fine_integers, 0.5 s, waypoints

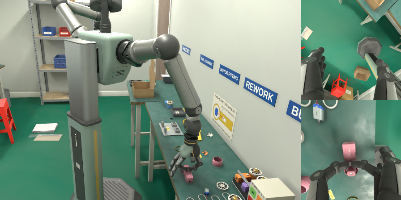R 37 -649 33, 0 -1 -100, -76 65 0, 4, tips 0 -14 129, 23 78 145, 0 8 131, -23 77 145. L 313 463 376, 0 0 -100, 0 -100 0, 126, tips 0 76 145, 23 -74 147, 0 -74 147, -23 -74 147. Base. Camera -759 -1164 727, 67 65 -35, 71 -71 4
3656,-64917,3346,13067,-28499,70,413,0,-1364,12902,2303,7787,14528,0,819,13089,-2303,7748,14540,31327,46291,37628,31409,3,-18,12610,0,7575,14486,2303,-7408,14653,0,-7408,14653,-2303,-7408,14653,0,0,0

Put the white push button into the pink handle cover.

3563,-64640,3076,13068,-28496,68,45,0,-919,12682,2303,7865,14448,0,108,12734,-2303,7710,14557,31322,46293,37625,31407,4,-23,12610,0,7575,14486,2303,-7410,14652,0,-7410,14652,-2303,-7410,14652,-9,-12,1
